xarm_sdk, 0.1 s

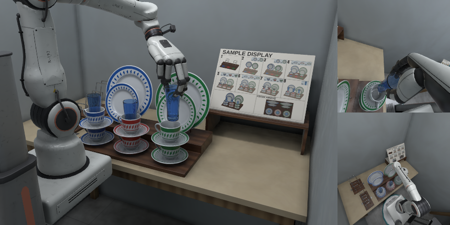R 391 -244 1067, 1 -2 -100, -49 -87 1, 49, tips 21 30 177, 34 100 178, 8 101 178, -14 60 80, -31 59 72. Base. Camera -562 -669 1367, 85 39 -35, 42 -91 1
arm.set_servo_cartesian([390.5, -244.0, 1066.7, 179.3, -1.3, -29.3])
arm.set_gripper_position(308)
arm.move_thumb(21.4, 30.0, 176.5)
arm.move_index(34.2, 100.3, 178.2)
arm.move_middle(8.5, 101.0, 177.7)
arm.move_ring(-14.3, 59.8, 79.5)
arm.move_little(-31.1, 59.4, 72.3)
base.move(0.0, 0.0, 0.0)

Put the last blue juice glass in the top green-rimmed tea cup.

arm.set_servo_cartesian([393.8, -231.9, 1063.6, 179.9, -0.5, -30.4])
arm.set_gripper_position(215)
arm.move_thumb(22.5, 45.0, 174.1)
arm.move_index(32.9, 92.2, 176.1)
arm.move_middle(8.5, 94.6, 175.4)
arm.move_ring(-14.6, 60.2, 79.1)
arm.move_little(-30.5, 59.3, 72.2)
base.move(0.1, 0.0, 0.0)
